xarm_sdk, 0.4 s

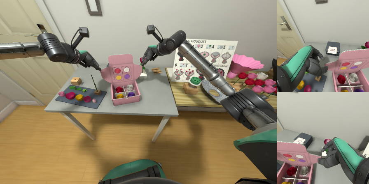R 621 -170 205, 15 49 -86, 97 -25 3, 13, tips 15 27 125, 15 67 125, 7 44 75, -10 40 66, -21 39 60. L 618 85 202, 16 -48 -86, -96 -27 -2, 13, tips 15 -27 124, 15 -67 125, 6 -43 74, -10 -40 66, -21 -39 59. Base. Camera 146 -20 490, 64 -18 -75, -23 -97 3
right.set_servo_cartesian([621.4, -169.6, 204.9, 177.8, -30.5, 76.9])
right.set_gripper_position(118)
right.move_thumb(15.2, 27.0, 124.5)
right.move_index(15.4, 66.9, 125.2)
right.move_middle(6.5, 43.8, 74.7)
right.move_ring(-9.7, 40.2, 65.8)
right.move_little(-21.5, 39.1, 59.6)
left.set_servo_cartesian([617.6, 85.5, 202.5, -178.4, -30.2, -75.1])
left.set_gripper_position(117)
left.move_thumb(15.3, -26.6, 124.0)
left.move_index(15.4, -66.7, 125.2)
left.move_middle(6.3, -43.0, 74.4)
left.move_ring(-10.1, -40.1, 66.2)
left.move_little(-21.5, -39.2, 59.4)
base.move(0.0, 0.0, 0.0)

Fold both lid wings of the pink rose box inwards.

right.set_servo_cartesian([627.7, -153.5, 173.9, 177.9, -30.6, 77.3])
right.set_gripper_position(106)
right.move_thumb(15.2, 27.7, 124.6)
right.move_index(15.4, 65.3, 125.1)
right.move_middle(6.5, 43.8, 73.8)
right.move_ring(-9.7, 40.2, 66.8)
right.move_little(-20.4, 39.1, 59.7)
left.set_servo_cartesian([625.1, 69.5, 171.8, -178.4, -30.2, -75.0])
left.set_gripper_position(71)
left.move_thumb(15.4, -29.9, 123.7)
left.move_index(15.5, -63.7, 124.8)
left.move_middle(6.3, -43.3, 71.3)
left.move_ring(-9.7, -40.1, 63.3)
left.move_little(-21.4, -39.2, 56.9)
